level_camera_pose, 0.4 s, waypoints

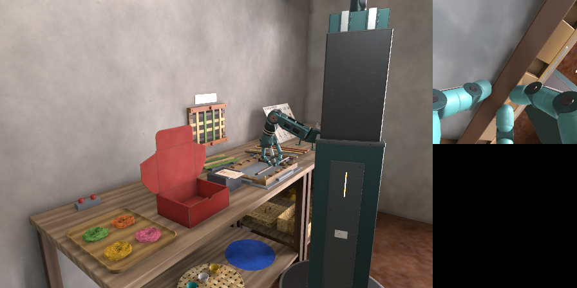R 286 430 1348, 24 95 -19, 73 -30 -61, 19, tips 0 -25 153, 12 7 150, -12 7 150. Base. Camera 492, -1 23 97, 100 3 0
R572608587524595481573470439019t500500500i500500500m500500500 B500500500

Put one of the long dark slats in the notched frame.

R572609587523595481573470439004t500511496i494497497m506497497
